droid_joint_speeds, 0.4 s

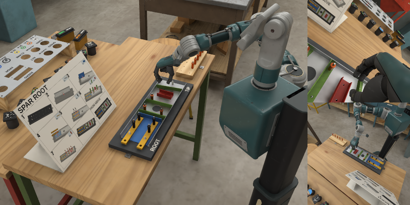R joints 99 35 -102 109 65 -55 53, 545 21 110, 0 1 -100, 86 51 1, 25, tips 15 27 124, 24 67 125, 6 67 126, -10 40 66, -22 39 59. Torso joints 692. Base. Camera -437 768 1013, 63 -44 -64, -58 -82 0

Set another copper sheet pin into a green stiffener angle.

[0.00, 0.49, -0.05, -0.14, 0.29, 0.25, -0.71, 0.74, 0.000, 0.000, 0.000, 0.000, 0.000, 0.000, 0.000, 0.000, 0.000, 0.000, 0.000, 0.000, 0.000, 0.000, 0.000, -0.003, 0.000, 0.000, 0.000]
